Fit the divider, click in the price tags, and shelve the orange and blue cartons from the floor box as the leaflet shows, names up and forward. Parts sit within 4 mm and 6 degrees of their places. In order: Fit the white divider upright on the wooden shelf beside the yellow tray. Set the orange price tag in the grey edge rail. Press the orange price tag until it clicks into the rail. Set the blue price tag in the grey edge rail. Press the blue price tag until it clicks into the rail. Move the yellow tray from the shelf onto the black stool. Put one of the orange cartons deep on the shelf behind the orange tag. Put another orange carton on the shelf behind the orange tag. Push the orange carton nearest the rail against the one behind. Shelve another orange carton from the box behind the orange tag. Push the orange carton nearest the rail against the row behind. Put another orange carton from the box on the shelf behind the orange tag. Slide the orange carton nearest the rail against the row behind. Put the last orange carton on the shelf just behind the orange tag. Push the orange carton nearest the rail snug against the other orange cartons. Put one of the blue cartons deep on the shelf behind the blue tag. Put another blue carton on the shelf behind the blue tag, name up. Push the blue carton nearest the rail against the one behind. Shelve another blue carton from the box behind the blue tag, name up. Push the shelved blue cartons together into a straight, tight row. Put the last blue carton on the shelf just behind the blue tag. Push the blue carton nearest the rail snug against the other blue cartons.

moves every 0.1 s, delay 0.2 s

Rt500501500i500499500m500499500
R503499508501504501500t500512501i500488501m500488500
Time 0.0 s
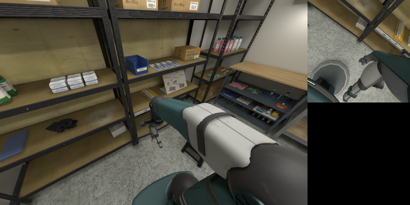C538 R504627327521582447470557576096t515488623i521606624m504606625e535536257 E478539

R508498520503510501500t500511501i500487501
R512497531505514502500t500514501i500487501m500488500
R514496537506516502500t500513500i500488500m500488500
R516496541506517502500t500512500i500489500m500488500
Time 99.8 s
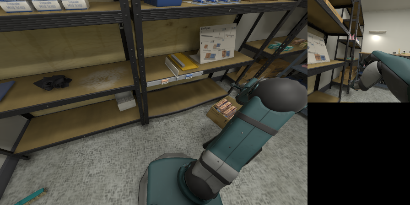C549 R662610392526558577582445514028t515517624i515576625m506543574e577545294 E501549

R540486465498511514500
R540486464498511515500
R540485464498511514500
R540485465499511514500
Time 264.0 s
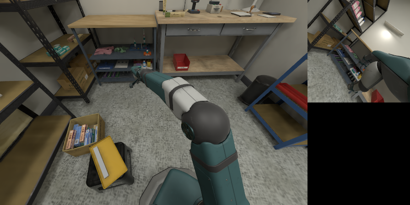C549 R468606403484588545458453577058t515510624i521583625m504583626e528552281 E535549

hold
hold
hold
B501500501
B504500504
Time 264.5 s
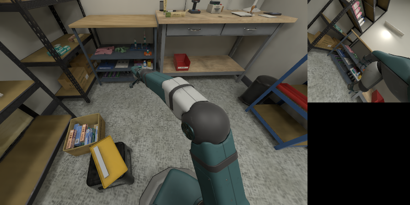C549 R468606403484588545458453577058t515510624i521583625m504583626e528552281 E535549

B508500508
B514500513
B519500518
B524500522
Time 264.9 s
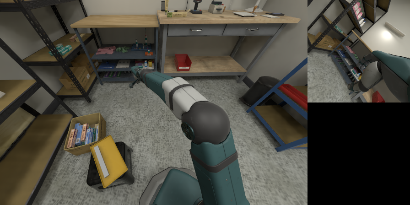C549 R468606403484588545458453577058t515510624i521583625m504583626e529552281 E535549

R499500500 B528500526
B533501532
B538501538
R500500499 B543501543
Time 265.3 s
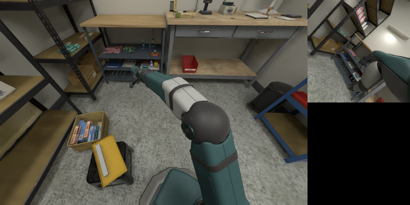C549 R468606403484588545458453577058t515510624i521583625m504583626e528552283 E535549

B547502547
B550502553
R499500500 B554502557
B557503560
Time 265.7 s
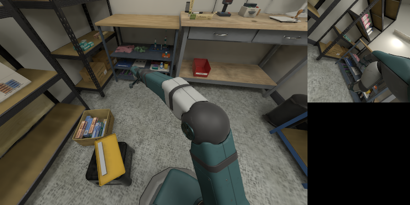C549 R468606403484588545458453577058t515510624i521583625m504583626e529552283 E535549

R499500500 B560503566
B563504568
B566504570
B569505573
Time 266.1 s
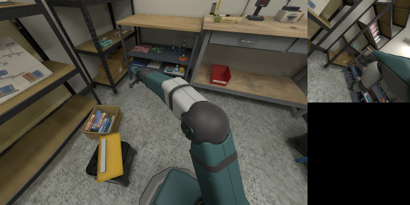C549 R467606403484588545457453577058t515510624i521583625m504583626e529552284 E535549

B571505575
B572505576
R500500500 B573505576
B575506579
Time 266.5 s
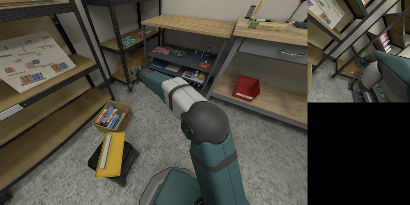C549 R467606403484588545457453577058t515510624i521583625m504583626e528552281 E535549

B575506580
B575506578
B575506578
B575506578
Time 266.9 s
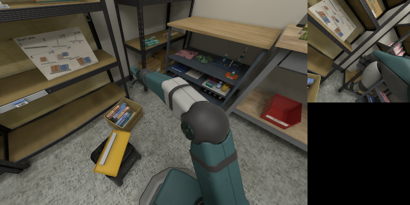C549 R467606403483588545457453577058t515510624i521583625m504583626e529552284 E535549

B573506577
B572506575
B571506573
B570505570
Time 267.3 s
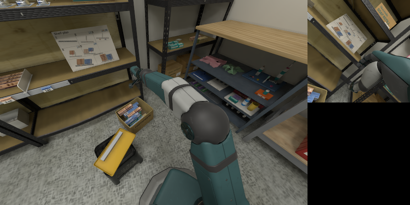C549 R467606403483588545457453577058t515510624i521583625m504583626e528552281 E535549

B568505568
B565505566
B562504563
B559504557
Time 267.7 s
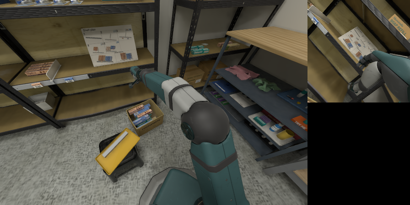C549 R467606403483588544457453577058t515510624i521583625m504583626e528552281 E535549

B555503555
B552503551
B548503546
R501500500 B544502542
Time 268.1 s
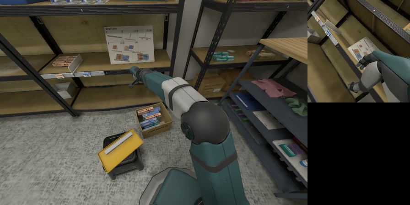C549 R467606403483588545457453577058t515510624i521583625m504583626e528552281 E535549

B539502537
B535501533
B531501528
B526501523
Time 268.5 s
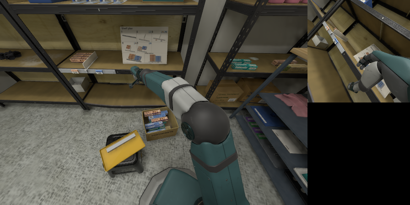C549 R468606403484588545457453577058t515510624i521583625m504583626e528552281 E535549

R500499500 B521501518
R501499500 B516500513
R501500500 B511500508
B506500505
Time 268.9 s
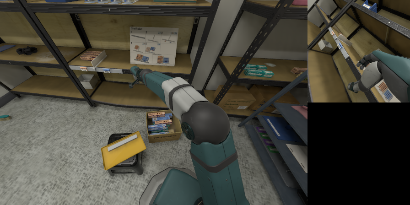C549 R468606403484588545458453577058t515510624i521583625m504583626e529552282 E535549

hold
hold
hold
hold
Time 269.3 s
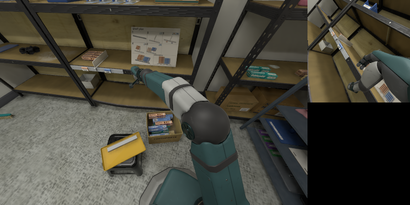C549 R468606403484588545458453577058t515510624i521583625m504583626e528552281 E535549

hold
hold
hold
hold
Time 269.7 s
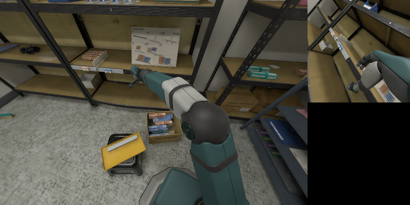C549 R468606403484588545458453577058t515510624i521583625m504583626e528552281 E535549

hold
R506514502499501500500
R511530504497503500500
R516543506495504500500
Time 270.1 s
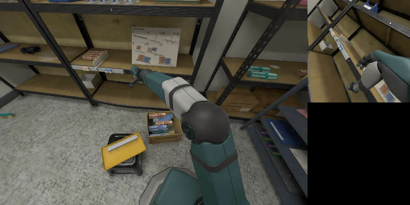C549 R469608403484588544458453578058t515510624i521583625m504583626e528552282 E535549

R518547506495504500500
R519550506495504501500
R519550507495505501500
R520551507495505500500
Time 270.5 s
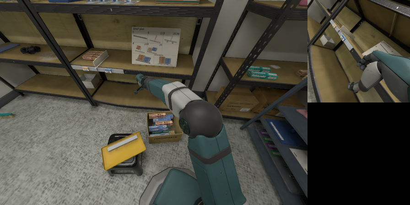C549 R476628405486591539463459583058t515510624i521583625m504583626e529557287 E535549

R520551507495504500500
R520551507495504500500
R520550507495505501500
R519550506495505501500
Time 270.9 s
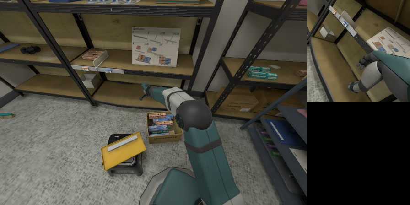C549 R485653408488594532470466589058t515510624i521583625m504583626e529566295 E535549

R520550507496505501500
R520550507496505500500
R520550507495505500500
R520550507495505501500
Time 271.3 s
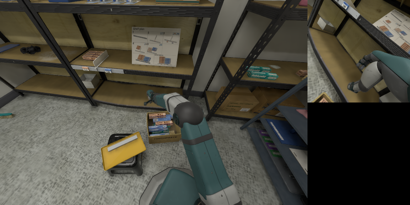C549 R492672410489596526476472593058t515510624i521583625m504583626e530577303 E535549

R519551507495505501500
R519550507496505501500
R520550507496505501500
R520550506496505501500
